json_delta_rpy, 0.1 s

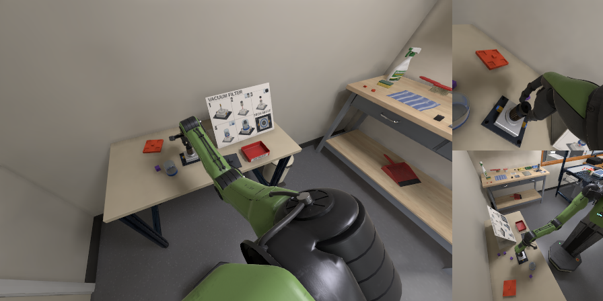R 687 -243 956, 0 0 -100, 97 -23 0, 3, tips 0 34 125, 30 59 125, 6 44 69, -10 41 62. Head -38 48. Camera 112 -49 1544, 53 -41 -74, -62 -79 0

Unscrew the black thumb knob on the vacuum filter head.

{"arm": {"grip": 0.07, "thumb": {"thumb_x": 3.1, "thumb_y": -2.1, "thumb_z": 0.0}, "index": {"index_x": -1.2, "index_y": 2.4, "index_z": 0.0}, "middle": {"middle_x": 0.1, "middle_y": -0.2, "middle_z": 1.5}}}
